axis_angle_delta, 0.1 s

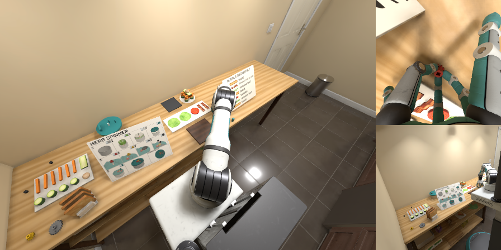R 511 -545 871, 0 0 -100, 16 99 0, 16, tips 0 -15 147, 110 -36 132, 9 13 147, -10 13 147, -111 -36 131. Base. Camera 3 139 1740, 50 -36 -79, -59 -81 0

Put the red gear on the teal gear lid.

position: 0.0 0.0 0.0; gripper: 0.1; thumb: 0.0 0.9 -0.5; index: -0.7 0.3 0.6; middle: -0.5 -0.7 -0.4; ring: 0.4 -0.6 -0.4; little: 0.6 0.2 0.5
base: 0.0 0.0 0.0
